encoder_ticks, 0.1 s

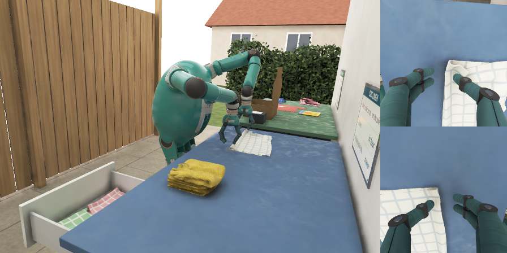R joints 74 68 -76 129 78 -78 -102, 344 -200 864, 1 0 -100, -100 0 -1, 36, tips 0 -27 146, 12 26 146, -12 26 147. L joints 120 49 -127 126 -92 43 92, 343 140 863, 2 1 -100, 100 -2 2, 36, tips 0 27 145, 12 -26 146, -12 -26 147. Torso joints 477. Base. Camera 695 -1500 1290, -40 88 -26, 91 42 4
2895,2827,1183,3511,2931,1158,885,36,0,-27,146,12,26,146,-12,26,147,3412,2606,604,3481,997,2535,3090,36,0,27,145,12,-26,146,-12,-26,147,477,0,0,2048

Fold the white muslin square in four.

2913,2838,1198,3519,2962,1144,881,36,0,-27,146,12,26,147,-12,27,146,3434,2625,616,3490,1033,2552,3064,36,0,27,145,12,-26,146,-12,-27,147,477,0,0,2048
